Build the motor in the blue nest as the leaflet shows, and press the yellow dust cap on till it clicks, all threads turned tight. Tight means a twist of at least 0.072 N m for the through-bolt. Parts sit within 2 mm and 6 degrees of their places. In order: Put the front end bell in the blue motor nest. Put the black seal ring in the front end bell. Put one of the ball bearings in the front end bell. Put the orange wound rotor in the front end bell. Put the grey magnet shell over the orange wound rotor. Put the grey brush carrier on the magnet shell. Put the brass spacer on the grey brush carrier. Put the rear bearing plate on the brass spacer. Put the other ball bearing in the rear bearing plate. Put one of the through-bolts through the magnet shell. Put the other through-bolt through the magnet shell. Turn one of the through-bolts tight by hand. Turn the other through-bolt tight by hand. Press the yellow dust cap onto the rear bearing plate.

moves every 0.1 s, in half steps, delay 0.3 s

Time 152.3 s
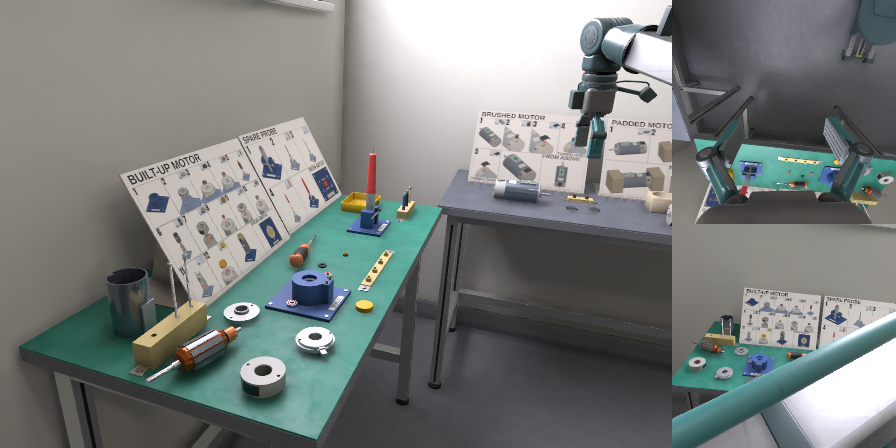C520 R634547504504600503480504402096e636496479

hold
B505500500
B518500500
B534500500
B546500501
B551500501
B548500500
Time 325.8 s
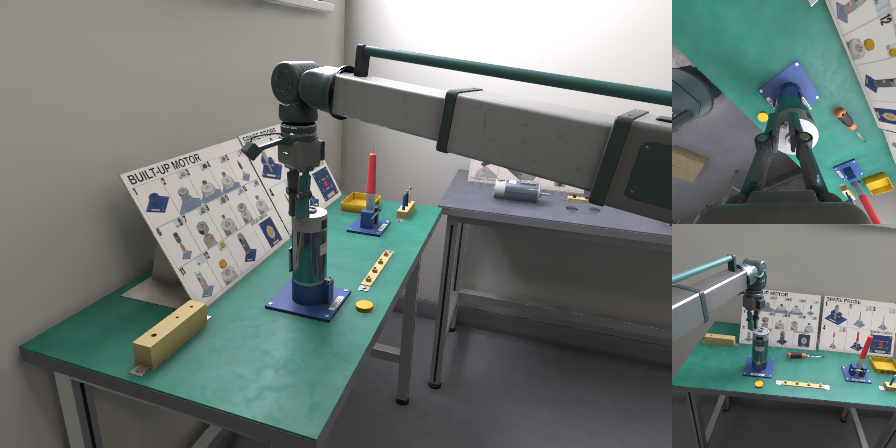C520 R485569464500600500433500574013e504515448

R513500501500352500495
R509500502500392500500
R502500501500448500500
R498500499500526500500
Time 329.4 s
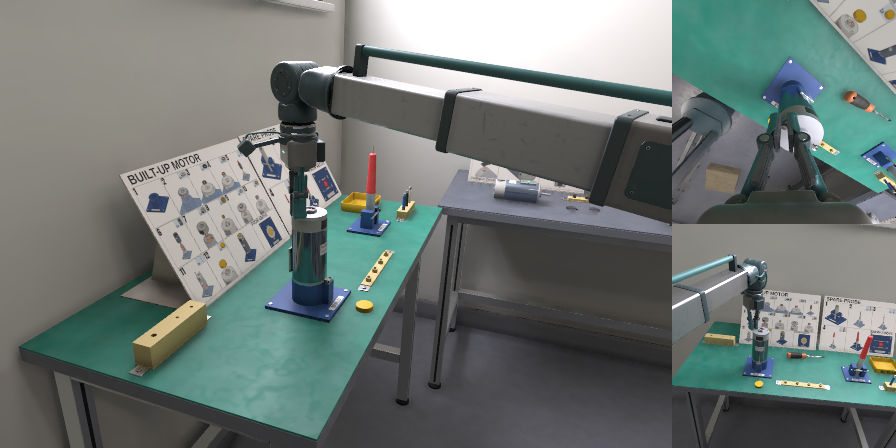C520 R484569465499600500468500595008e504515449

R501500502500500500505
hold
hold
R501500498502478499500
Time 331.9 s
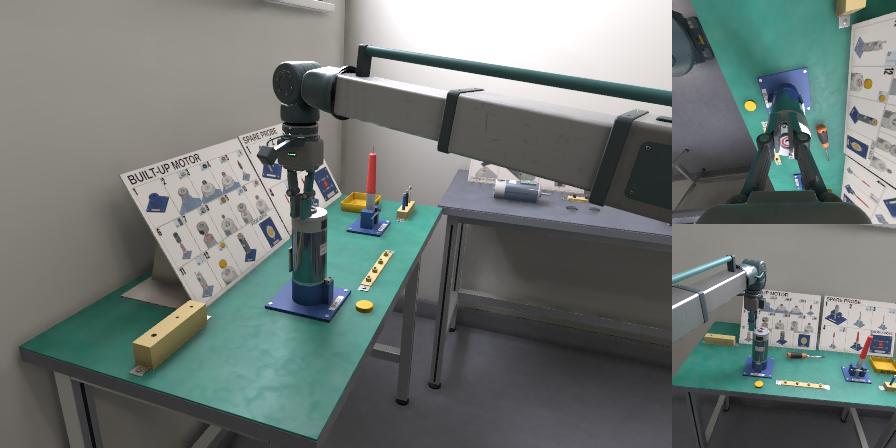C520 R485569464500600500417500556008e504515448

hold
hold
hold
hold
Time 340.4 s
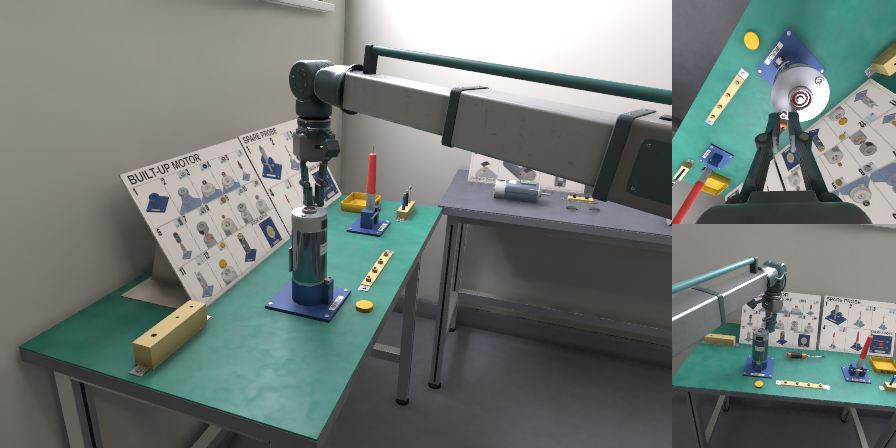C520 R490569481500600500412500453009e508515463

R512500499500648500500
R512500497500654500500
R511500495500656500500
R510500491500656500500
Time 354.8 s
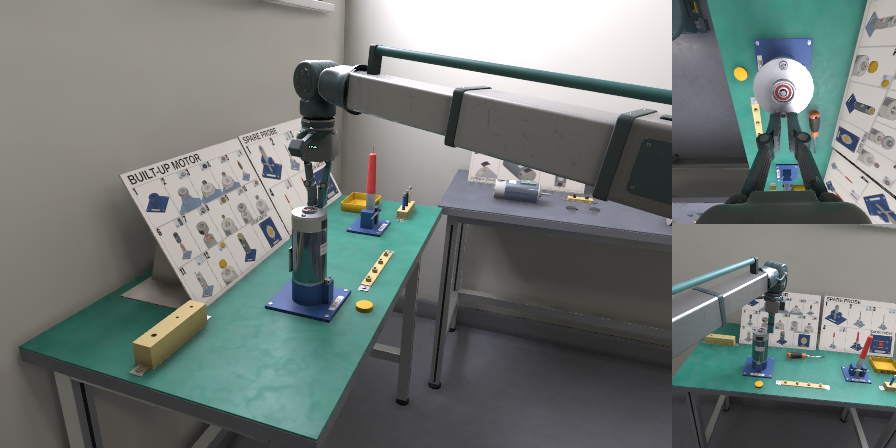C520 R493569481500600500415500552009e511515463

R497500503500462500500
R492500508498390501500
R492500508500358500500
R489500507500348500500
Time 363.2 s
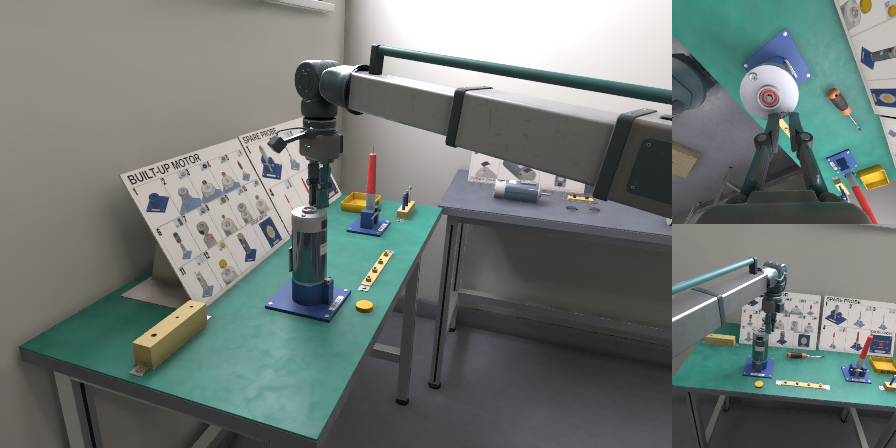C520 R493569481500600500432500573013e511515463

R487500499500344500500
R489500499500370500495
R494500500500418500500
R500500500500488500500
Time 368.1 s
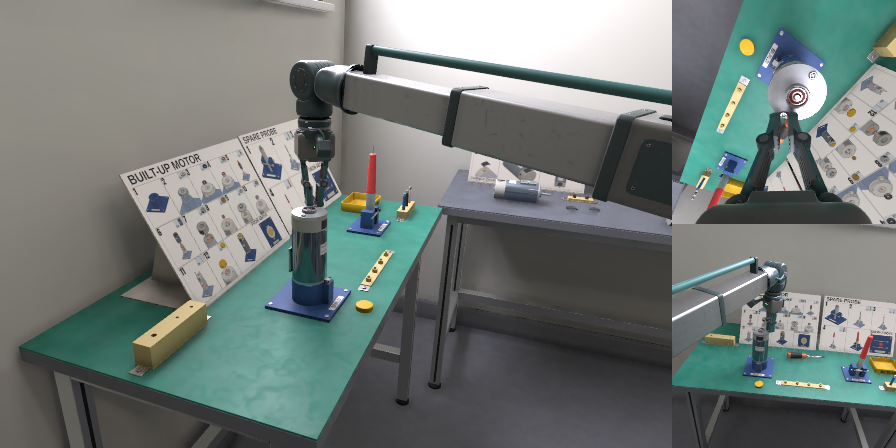C520 R491569481500600500406500465009e509515464

R511500501500632500500
R512500499500648500500
R512500497500654500500
R511500495500656500500
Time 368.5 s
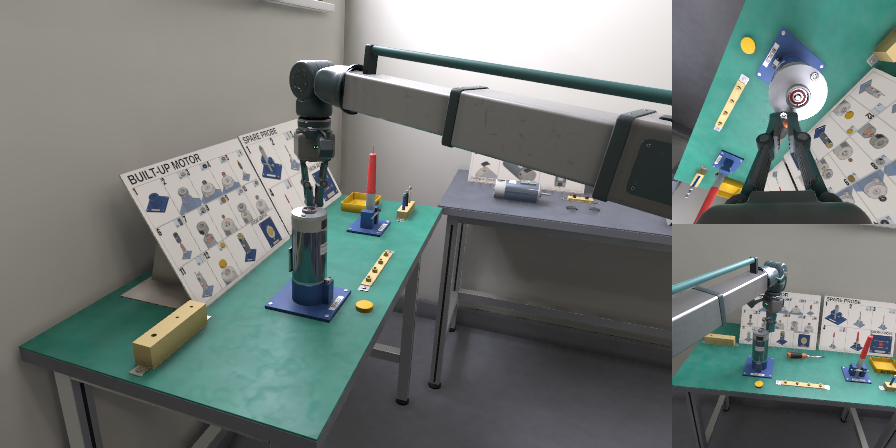C520 R491569481500600500402500479009e509515464

R508500492500658500500
R506500492500642500504
R501500498500558500500
R497500503500462500500
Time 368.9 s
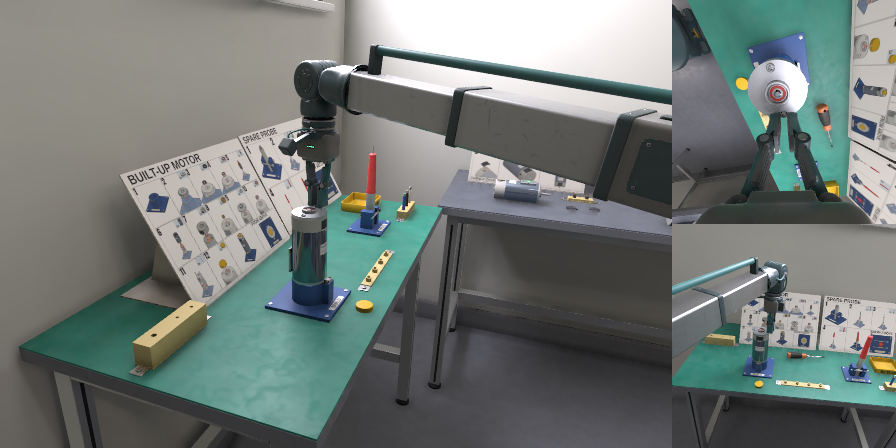C520 R493569481500600500428500570008e511515463

R493500506500390500500
R491500506500358500500
R491500506500348500500
R488500503500344500500
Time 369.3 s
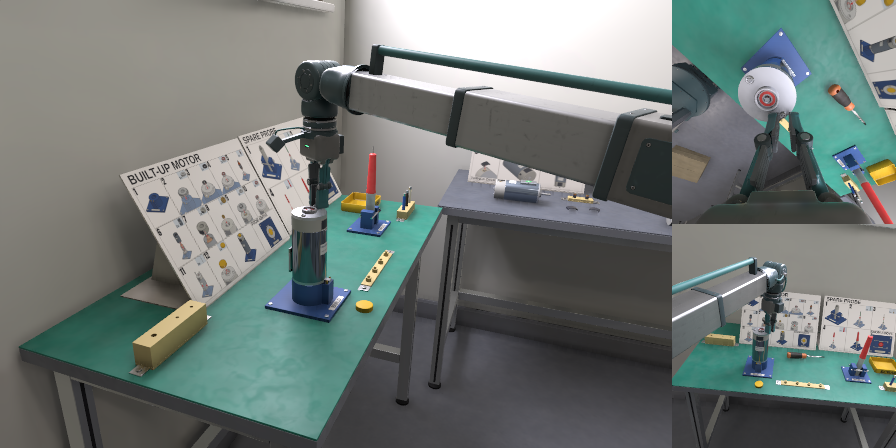C520 R493569480500600500439500579013e511515463

R488500501500342500500
R487500499500350500495
R491500498500394500500
R498500499500450500500
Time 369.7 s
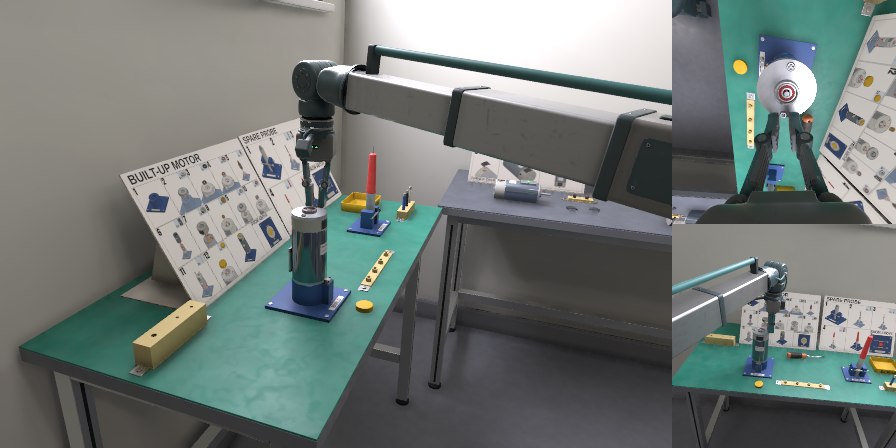C520 R491569481500600500400500494013e509515464

R502500501500526500500
R507500502500590500500
R511500501500632500500
R512500499500648500500
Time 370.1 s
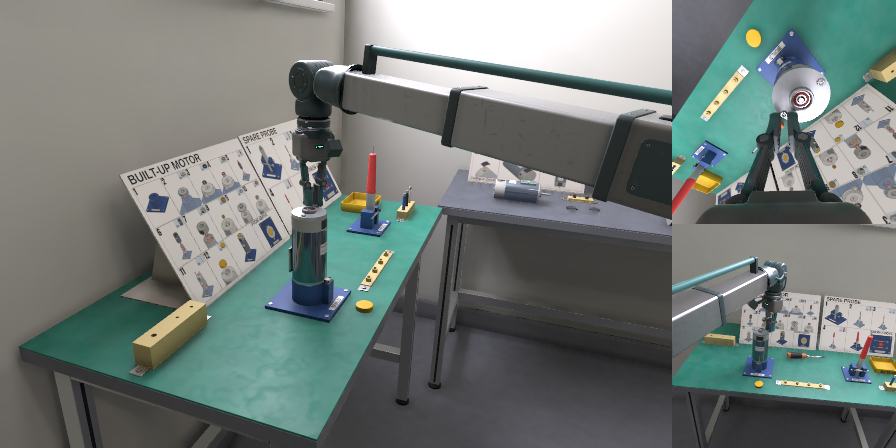C520 R490569481500600500412500453009e508515464

R512500497500654500500
R511500493500656500500
R508500492500658500500
R506500490500640500504
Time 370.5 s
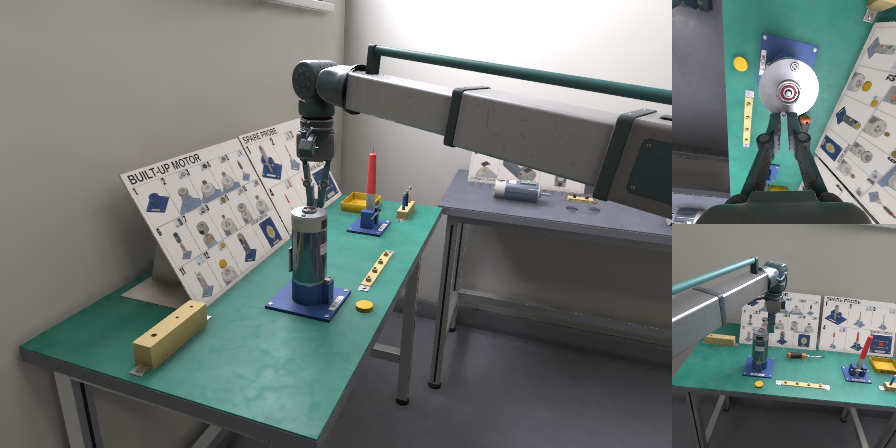C520 R492569481500600500405500532008e510515464

R501500496500558500500
R497500503500462500500
R494500508500390500500
R492500508500358500500
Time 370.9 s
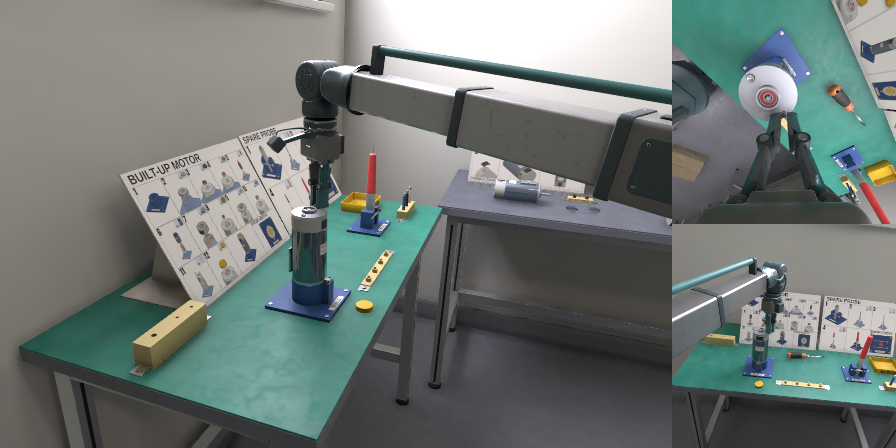C520 R494569480500600500452499588011e511515462

R491500506500348500500
R488500503500344500500
R488500501499344498500
R487500499499352498495
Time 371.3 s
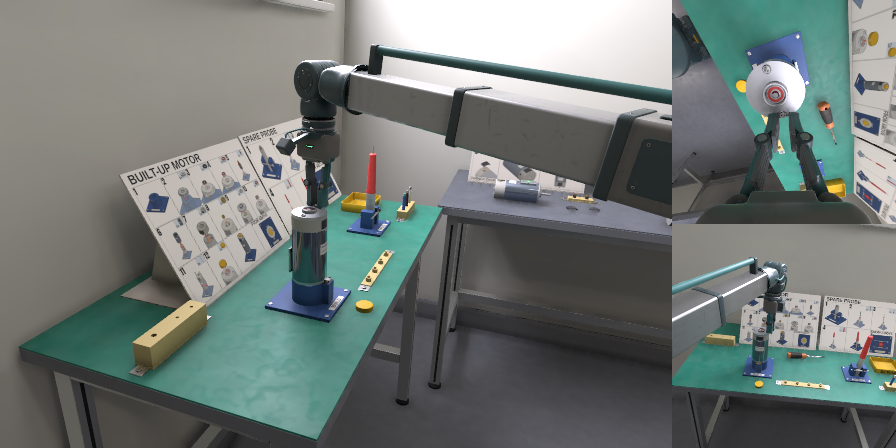C520 R492569481499600500407499538012e510515463

R491500498500394500500
R496500499500450500500
R502500499500526500500
R507500502500588500500
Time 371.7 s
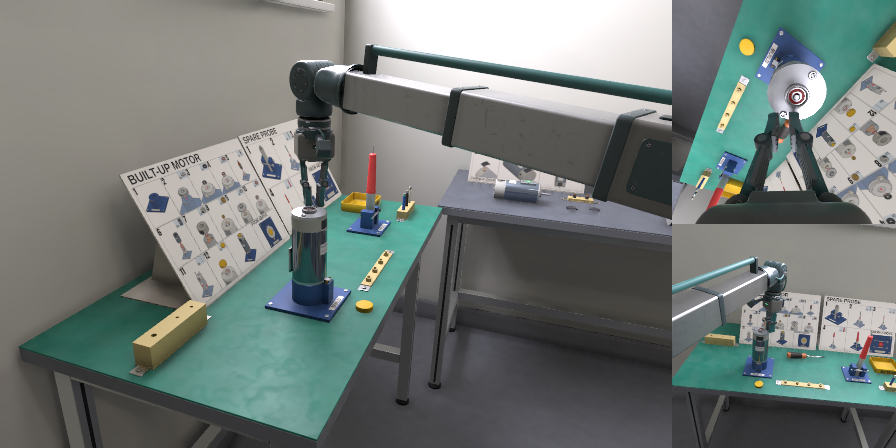C520 R490569481500600500409500459009e508515464

R511500501500630500500
R512500499500648500500
R512500497500654500500
R511500493500656500500
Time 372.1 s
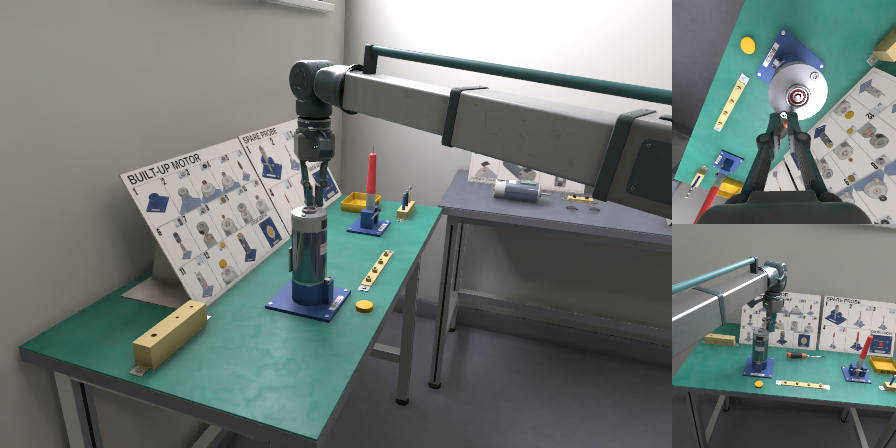C520 R491569481500600500401500489008e509515464

R510500491500658500500
R506500490500642500504
R501500496500558500500
R497500503500462500500
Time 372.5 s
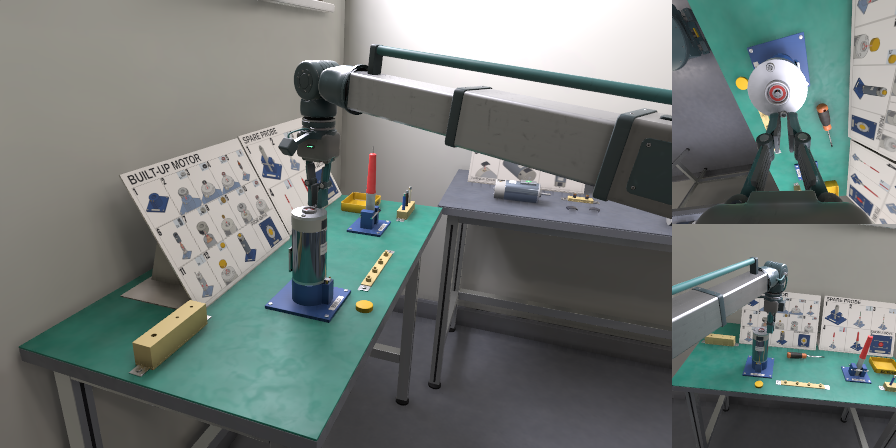C520 R493569481500600500428500570008e511515463

R494500508500390500500
R492500508500358500500
R491500506500348500500
R488500503500344500500
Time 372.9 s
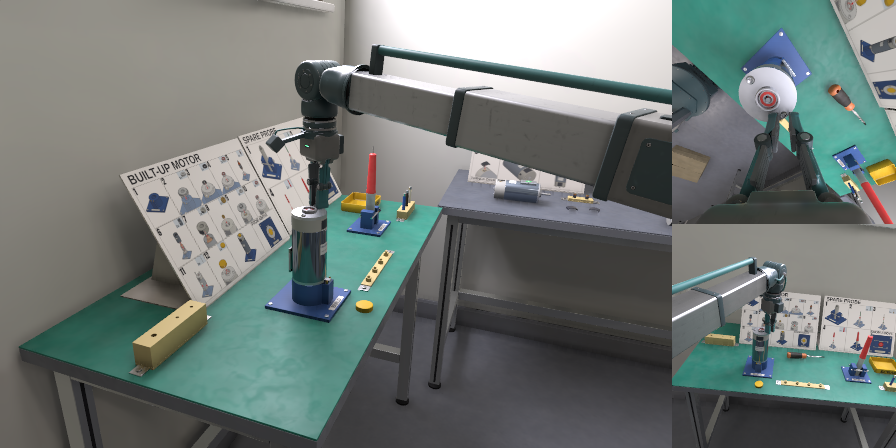C520 R493569481500600500432500573013e511515463

R488500501500344500500
R487500499500352500495
R491500498500392500500
R496500499500448500500
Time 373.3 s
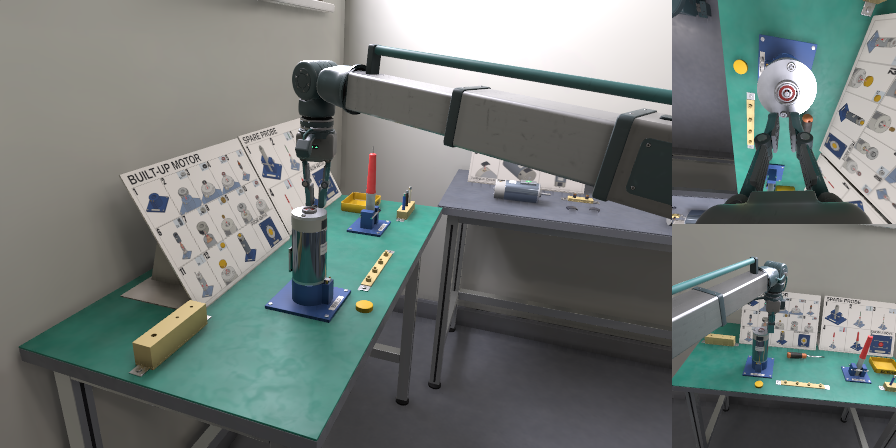C520 R492569481500600500400500506013e510515464

R502500499500526500500
R507500502500590500500
R511500501500632500500
R512500499500648500500
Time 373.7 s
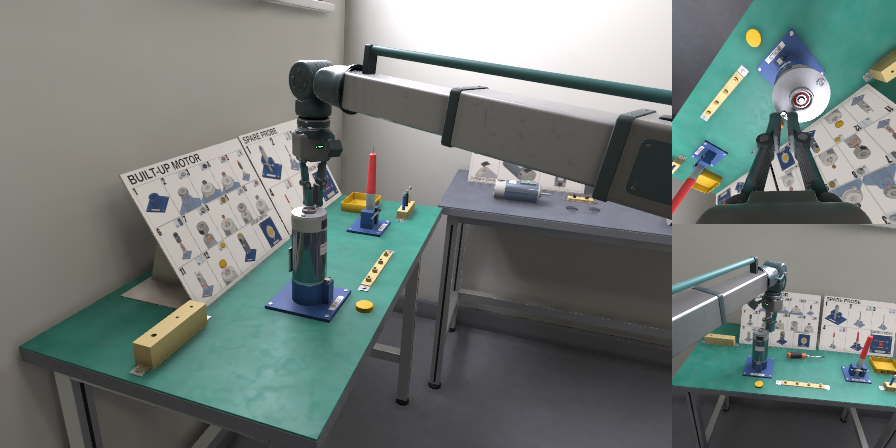C520 R490569481500600500412500453009e508515464

R512500497500654500500
R511500493500656500500
R510500491500656500500
R508500490498648501500
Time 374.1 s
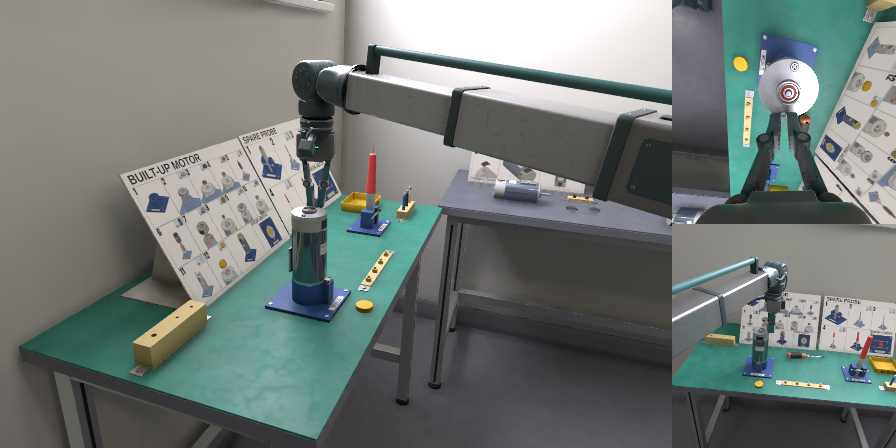C520 R492569481500600500405500532008e510515463

R504500493498608501500
R501500496
R499500498500524500500
hold
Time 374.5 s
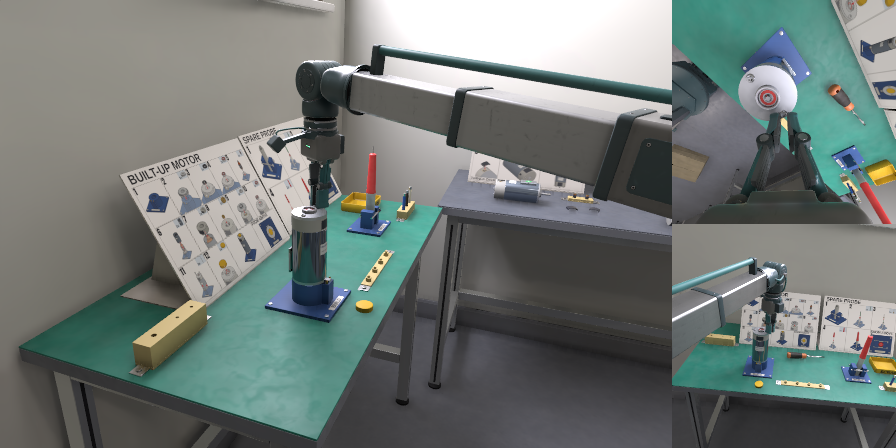C520 R494569480500600500459500591008e512515462

hold
hold
hold
R497500503500450500504
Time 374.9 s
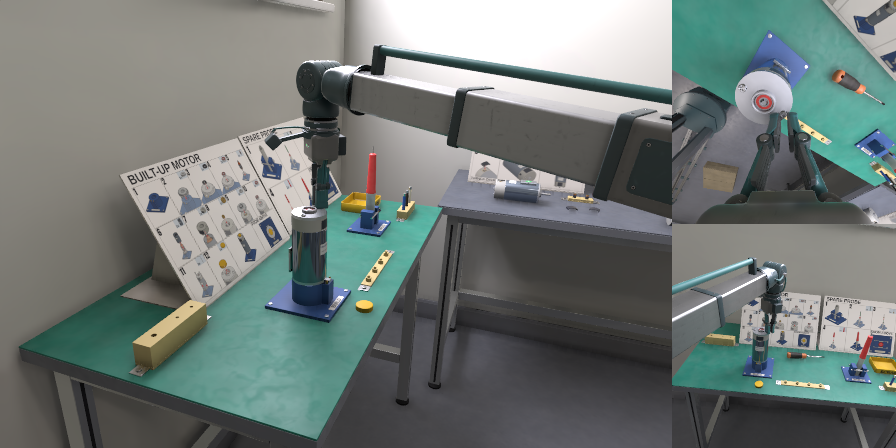C520 R494569480500600500468500595008e512515462

R494500508500400500500
R492500508500362500500
R492500508500350500500
R491500506500346500500
R489500505500344500500
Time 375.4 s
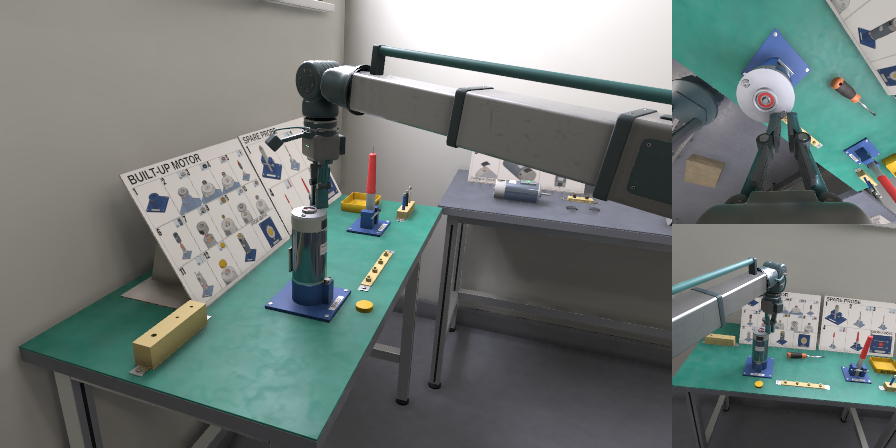C520 R493569480500600500448500586010e511515462

R488500501500344500500
R487500497500352500495
R491500498500394500500
R496500499500448500500
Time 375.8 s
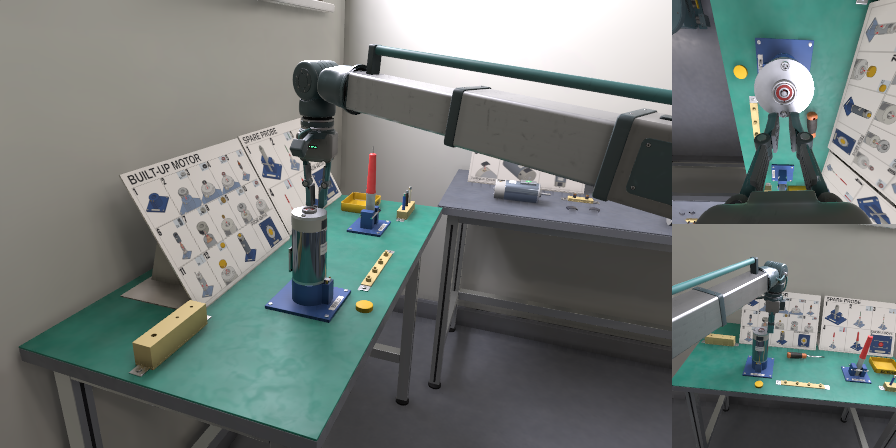C520 R492569481500600500401500517013e510515464

R502500501500526500500
R507500502500590500500
R511500501500632500500
R512500499500648500500
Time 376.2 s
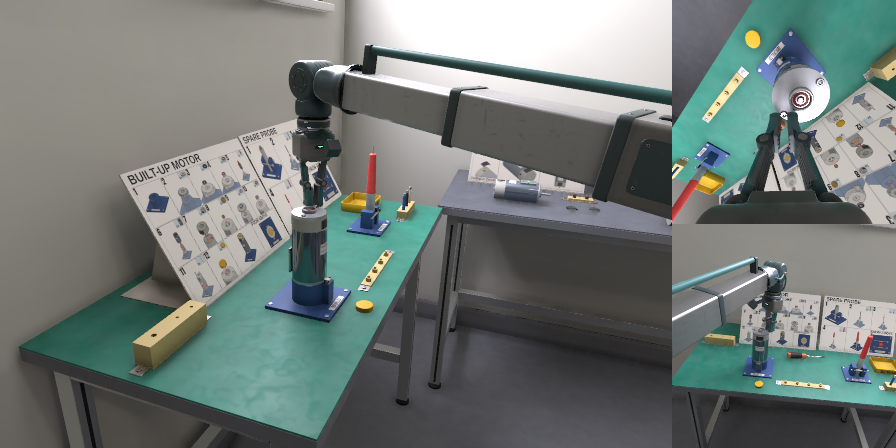C520 R490569481500600500412500453009e508515464

R512500497500654500500
R511500495500656500500
R510500491500656500500
R508500492499640498504
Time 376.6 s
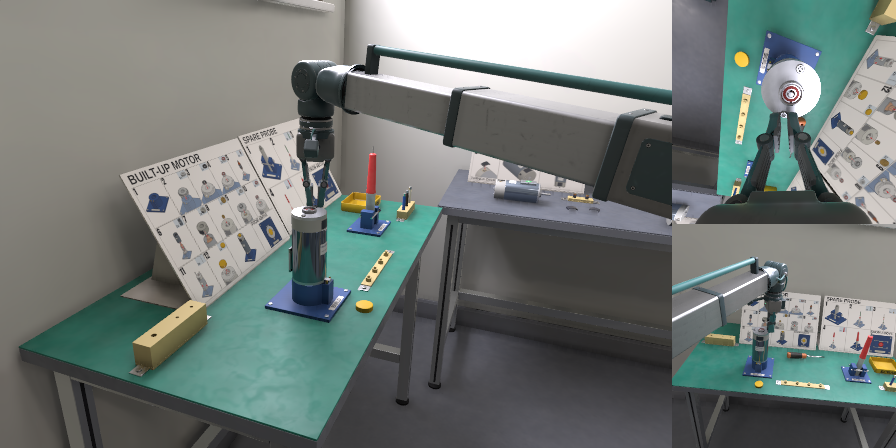C520 R492569481500600500402500522008e510515464

R503500497499558498500
R499500502500464500500
R494500508500390500500
R489500507500358500500
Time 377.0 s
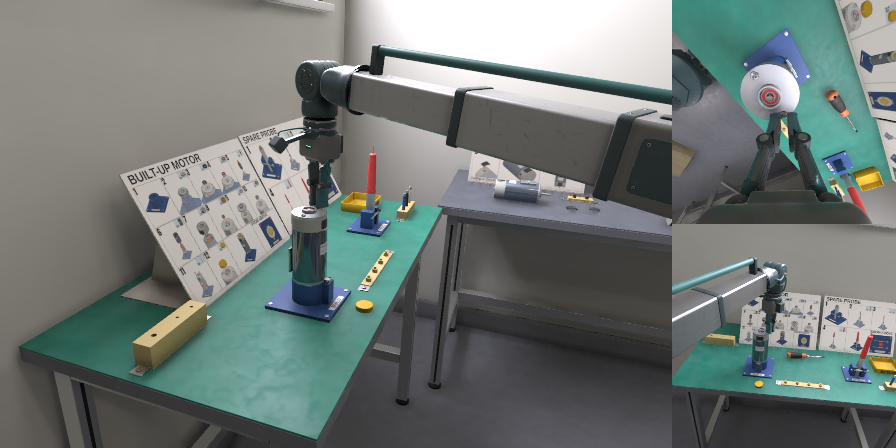C520 R494569480500600500450500587009e511515462

R489500507500348500500
R488500503500344500500
R488500501500344500500
R487500499500350500488
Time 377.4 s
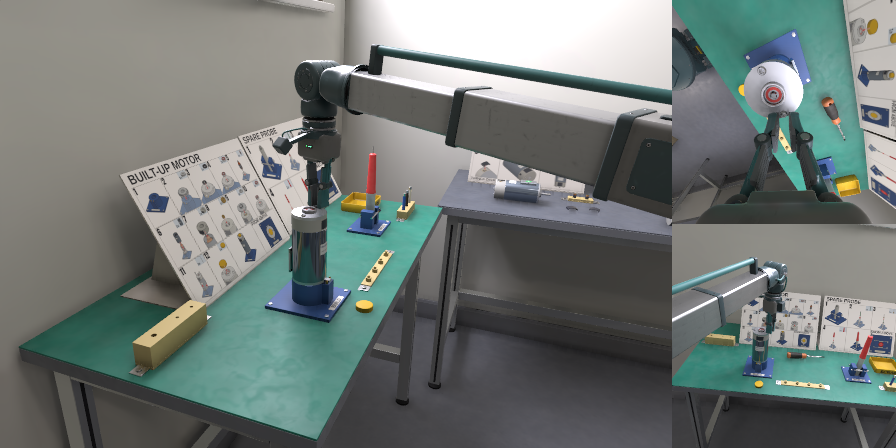C520 R493569481500600500412500548013e510515463

R491500498500394500500
R496500499500450500500
R502500499500526500500
R507500502500588500500
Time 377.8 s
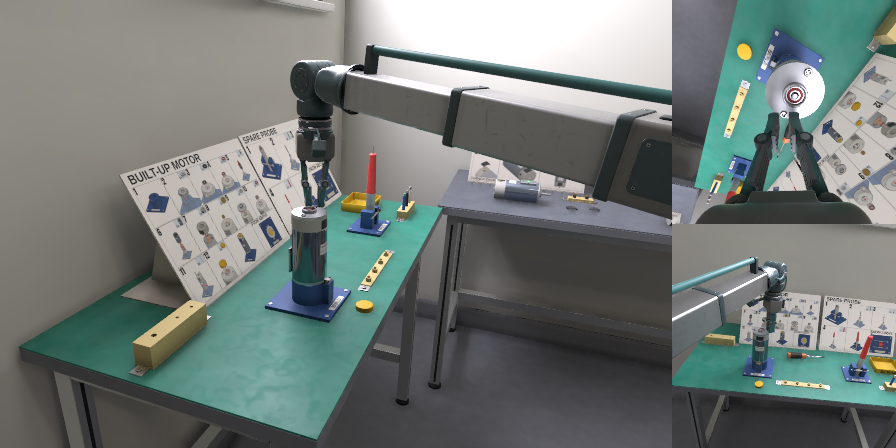C520 R491569481500600500406500465013e508515464

R511500501500630500500
R512500499500648500500
R512500497500654500500
R511500493500656500500
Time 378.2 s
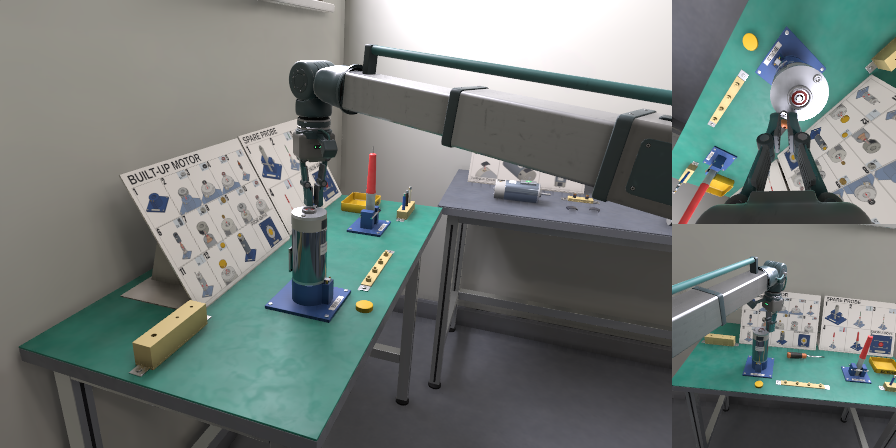C520 R491569481500600500402500479008e509515464

R510500491500658500500
R508500492500650500500
R505500495500608500500
R503500497500560500500
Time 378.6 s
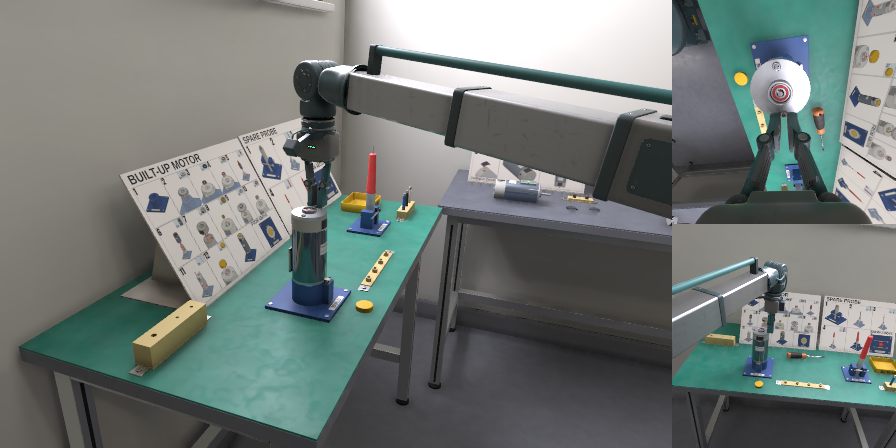C520 R493569481500600500414500552008e510515463

hold
R500500500
hold
hold
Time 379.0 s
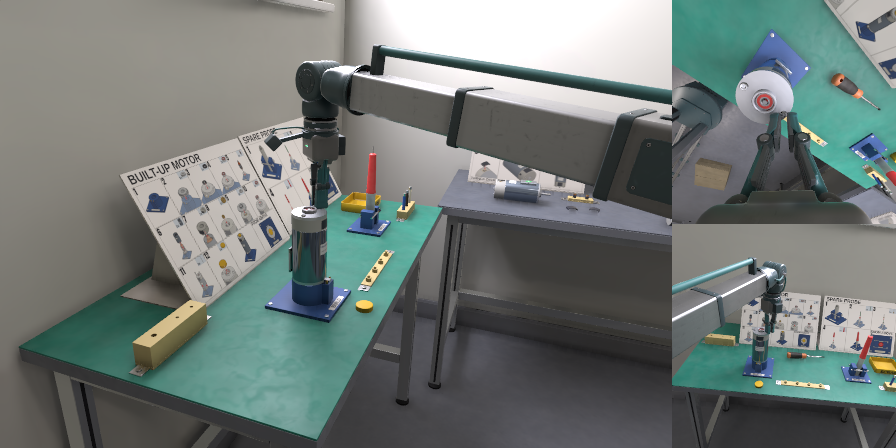C520 R494569480500600500465500594008e511515462

R500500500500500500510
R500500500500500500505
hold
hold
R499500502500480500500
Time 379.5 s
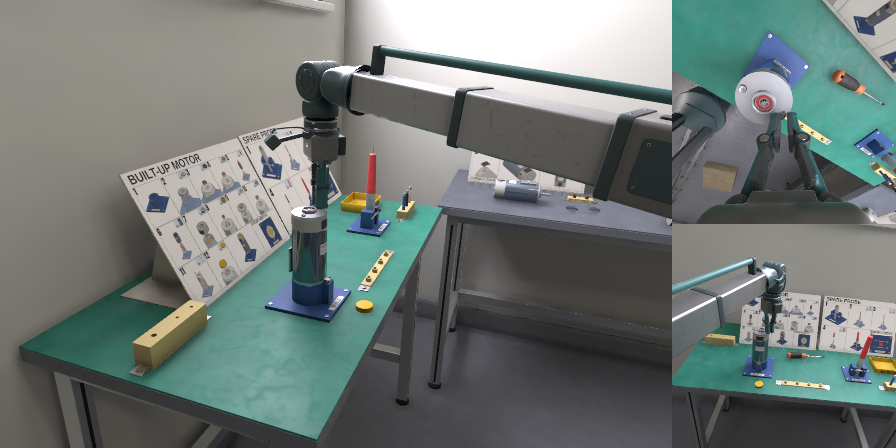C520 R494569480500600500468500595009e511515462

R497500505500442500500
R496500507500406500500
R496500507500384500500
R493500506500376500500
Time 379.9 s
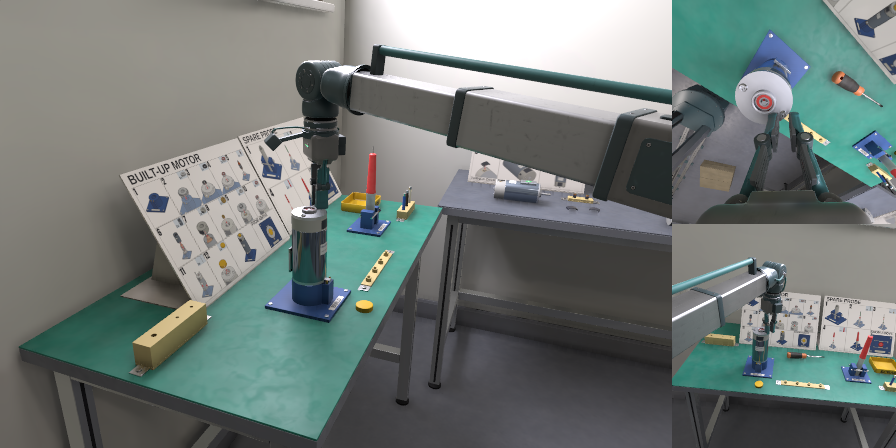C520 R494569480500600500458500591013e511515462

R491500504500374500500
R492500502500394500500
R494500502499432498500
R498500501499468498487
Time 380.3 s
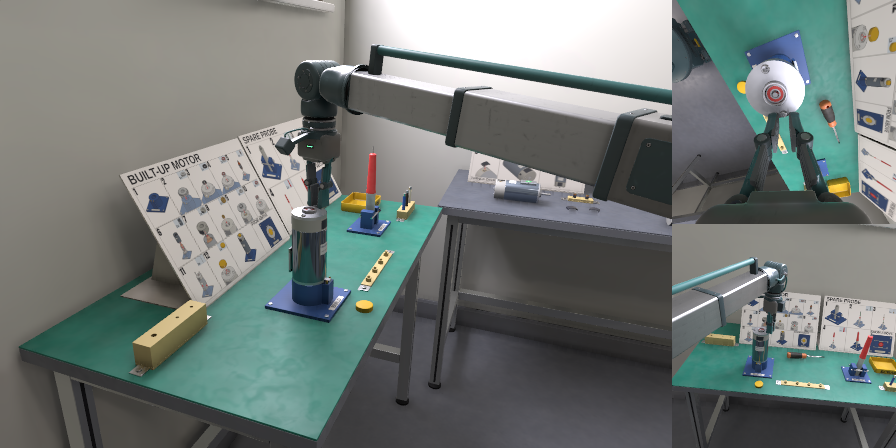C520 R493569481500600500411500545013e510515463

hold
hold
hold
hold
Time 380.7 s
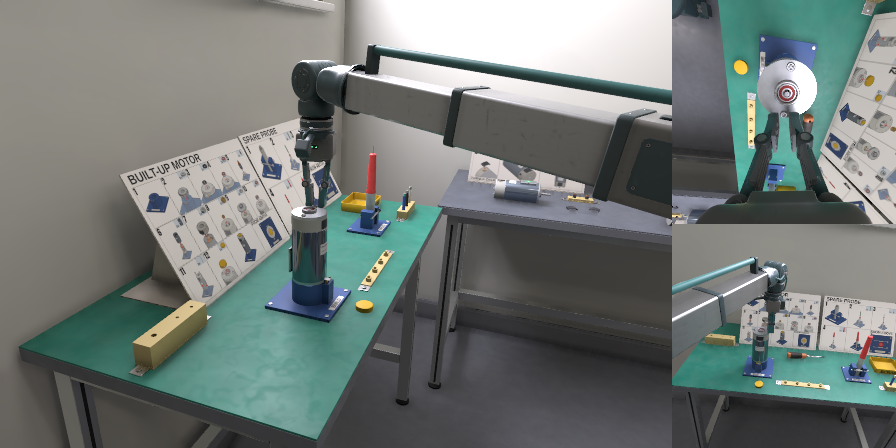C520 R492569481500600500401500517013e509515464

hold
R502500499500522500500
R506500498500560500500
R508500498500596500500
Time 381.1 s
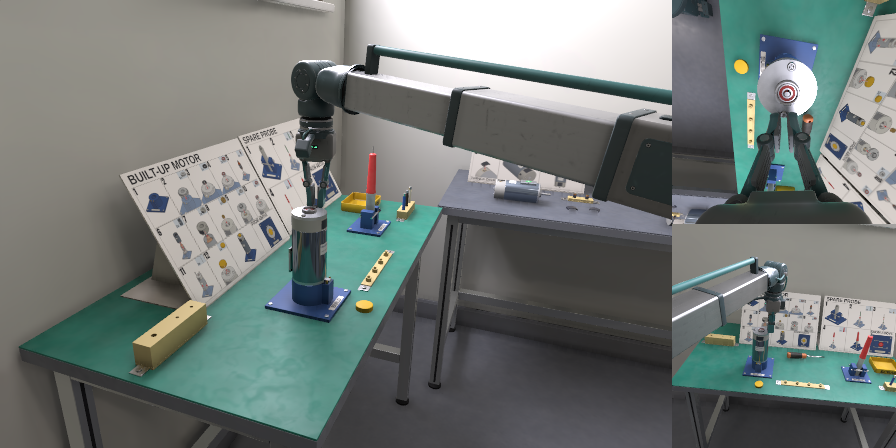C520 R492569481500600500401500516008e509515464

R509500496500616500500
R509500494500624500500
R506500492500626500500
R504500493500606500500
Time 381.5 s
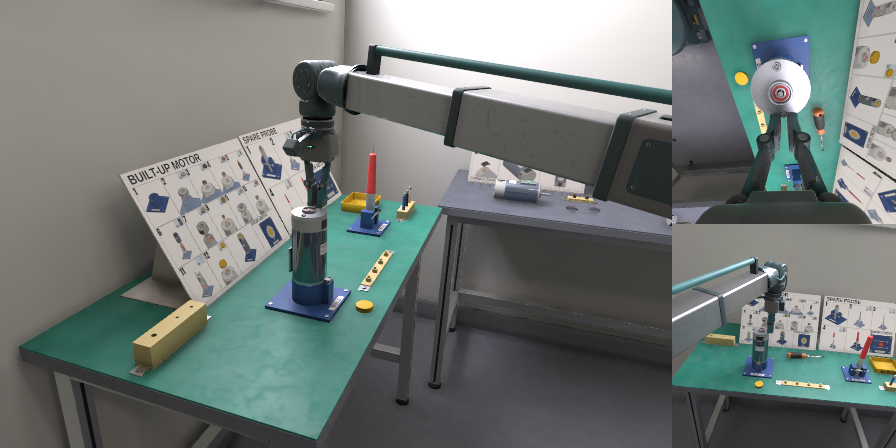C520 R493569481500600500417500556008e510515463

R503500495500568500500
hold
hold
hold
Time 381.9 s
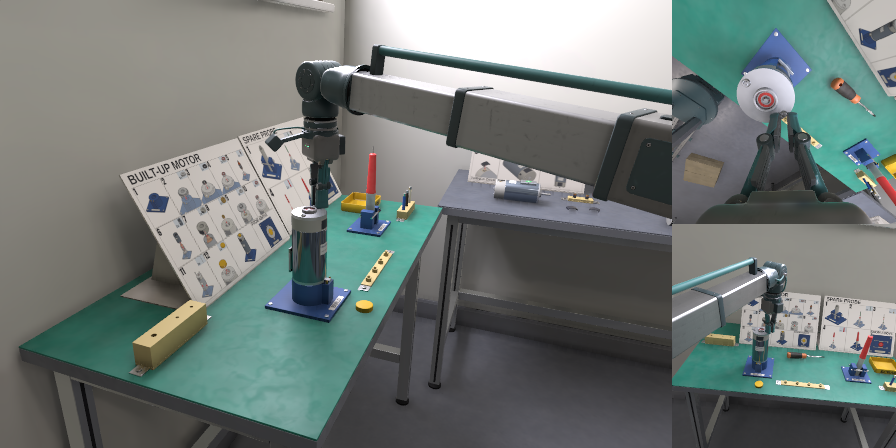C520 R494569480500600500464500593008e511515462

hold
R500500500500500500510
R500500500500500500507
hold
hold
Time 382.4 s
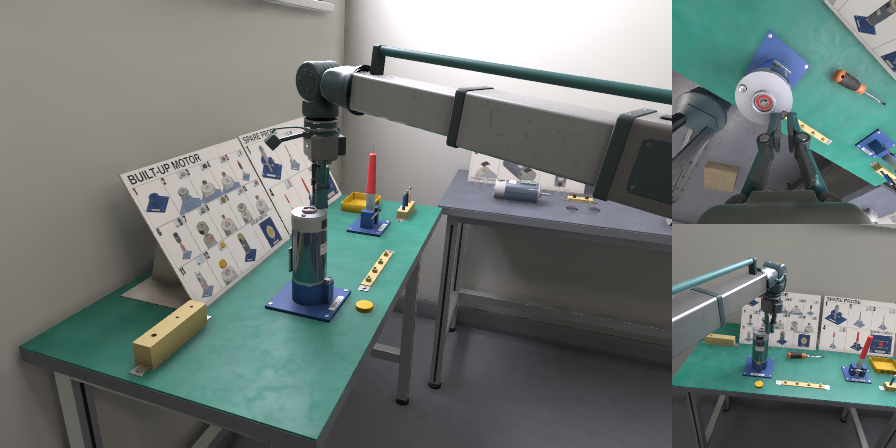C520 R494569480500600500468500595008e512515462

R501498498
R509486494
R516474490500502500539
R523474486502512506500
